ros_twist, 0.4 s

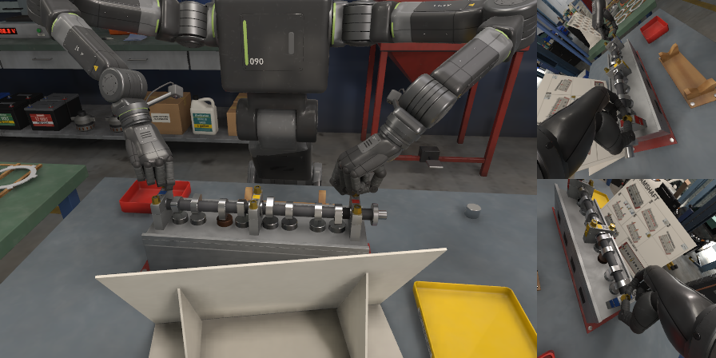R 421 -190 163, 0 0 -100, 76 65 0, 2, tips 17 34 106, 18 58 108, 7 45 63, -10 42 56, -22 42 51. L 419 203 163, 0 1 -100, -19 98 1, 2, tips 18 -34 106, 18 -58 108, 6 -45 62, -10 -43 56, -22 -42 51. Base. Camera 1078 127 582, -86 -12 -50, -13 99 -2

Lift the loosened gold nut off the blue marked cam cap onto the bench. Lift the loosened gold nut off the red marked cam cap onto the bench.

right_twist: {linear: {x: 0.002, y: 0.003, z: 0.003}, angular: {x: 0.00, y: -0.01, z: 0.82}}
right_gripper: {position: 0.000}
right_thumb: {thumb_x: 0.000, thumb_y: 0.000, thumb_z: 0.000}
right_index: {index_x: 0.000, index_y: 0.000, index_z: 0.000}
right_middle: {middle_x: 0.000, middle_y: 0.000, middle_z: 0.000}
right_ring: {ring_x: 0.000, ring_y: 0.000, ring_z: 0.000}
right_little: {little_x: 0.000, little_y: 0.000, little_z: 0.000}
left_twist: {linear: {x: -0.001, y: 0.003, z: 0.000}, angular: {x: 0.00, y: -0.02, z: 0.84}}
left_gripper: {position: 0.000}
left_thumb: {thumb_x: -0.002, thumb_y: 0.003, thumb_z: 0.000}
left_index: {index_x: 0.000, index_y: -0.002, index_z: 0.000}
left_middle: {middle_x: 0.000, middle_y: 0.000, middle_z: 0.000}
left_ring: {ring_x: 0.000, ring_y: 0.000, ring_z: 0.000}
left_little: {little_x: 0.000, little_y: 0.000, little_z: 0.000}
cmd_vel: {linear: {x: 0.000, y: 0.000}, angular: {z: 0.000}}
